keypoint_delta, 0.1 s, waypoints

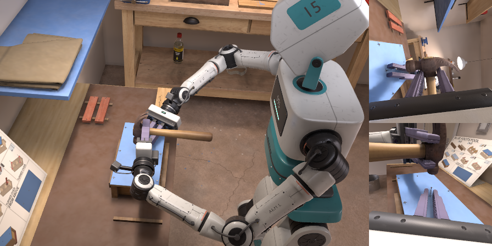R -89 1028 1016, -50 35 -79, -84 0 54, 14. L -72 920 1009, -2 0 100, 1 -100 0, 33. Base. Camera 1974, 4 66 75, 100 -6 0

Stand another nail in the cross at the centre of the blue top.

R503499505501498498501498498 L500499500500532501501466501 B500500500
